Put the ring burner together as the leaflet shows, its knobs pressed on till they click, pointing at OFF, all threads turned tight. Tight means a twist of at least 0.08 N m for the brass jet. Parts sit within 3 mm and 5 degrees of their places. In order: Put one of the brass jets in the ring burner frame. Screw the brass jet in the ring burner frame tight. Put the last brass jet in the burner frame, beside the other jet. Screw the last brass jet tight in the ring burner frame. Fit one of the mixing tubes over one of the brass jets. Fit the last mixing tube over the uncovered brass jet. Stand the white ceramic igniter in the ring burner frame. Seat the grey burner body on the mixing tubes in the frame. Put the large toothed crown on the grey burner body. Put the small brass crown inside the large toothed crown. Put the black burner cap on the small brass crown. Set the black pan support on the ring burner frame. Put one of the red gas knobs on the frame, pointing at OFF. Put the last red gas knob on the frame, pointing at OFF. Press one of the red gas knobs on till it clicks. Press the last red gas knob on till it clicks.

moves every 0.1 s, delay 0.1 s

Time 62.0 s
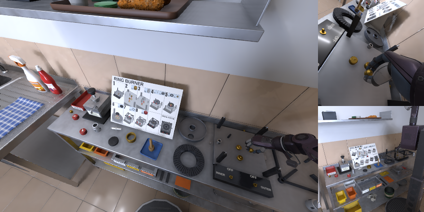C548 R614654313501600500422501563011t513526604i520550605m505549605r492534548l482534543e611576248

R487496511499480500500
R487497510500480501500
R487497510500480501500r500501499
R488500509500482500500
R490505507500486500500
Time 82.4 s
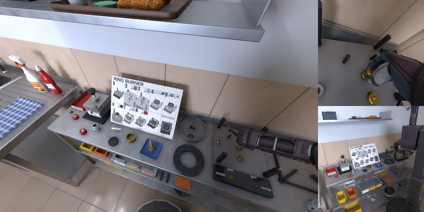C548 R607659320499600500596501528011t513527604i520550605m505551605r491535547l482535543e606570266

R498499499500547500500e478500532
R498498500500530500500t501508498i499495499m500496499
R498498500500511500500t499500500i500499500m500500501
R499499499500495500500t500497500i500502500m500502500
R499499499500485500500t500496500i500503499m500504499
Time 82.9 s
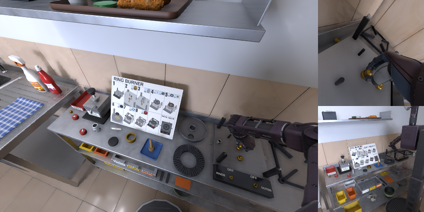C548 R607659319500600500593500464013t513526604i520552606m505551606r491535547l482535543e598571278

R499499499500473500500t500496500e510492489
R499499500500456500500t500498500i500502500
R499500499500443500500
R499500499500437500500i500502500m500501500r500500503l500498502e526496457
R499499499501436500500r500499503l500499502
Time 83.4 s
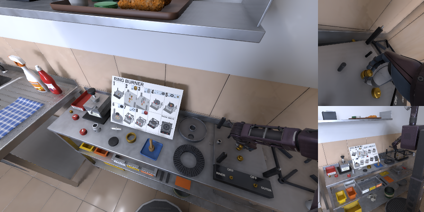C548 R607659320500600500600500506020t513522604i520555605m505555605r491535547l482535543e603568271

R499499499501435500500r500499506l500498505e521498454
R499499499501436500500m501501500
R499499500500436500500r500500504l500500503
R500499500500435500500l501500501
R500499500501436500500l501500501
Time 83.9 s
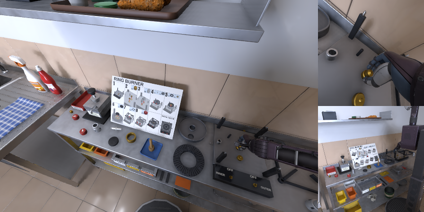C548 R606659320500600499537500593022t513522604i520557605m505557605r491534554l481533548e612566254

R500498501501436501500r500500501e494493519
R500497502501436500500l500500501
R499499499499436500500e488521522
R499500498499436500500t499500500
R499501496498444500500i500496500m500496500
